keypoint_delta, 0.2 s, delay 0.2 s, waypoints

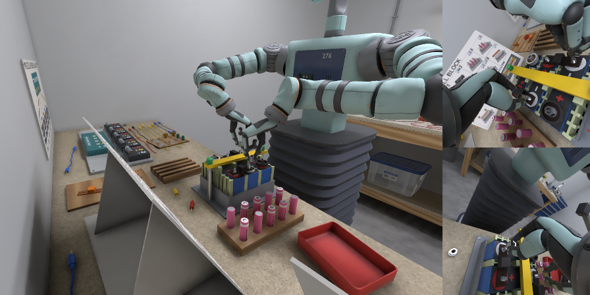R 68 234 703, 0 100 0, 100 0 10, 1, tips 12 30 104, 13 51 105, 5 38 53. L 92 234 580, 0 100 0, 98 0 19, 1, tips 13 -30 104, 13 -50 105, 5 -38 53. Base. Camera 378, 1 34 94, 100 -2 0

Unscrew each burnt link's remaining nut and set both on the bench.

R476490542506500509495500493t502513495i502487495m500500501 L546490487498500491507501507t502486495i503515494m500501501 B500500500
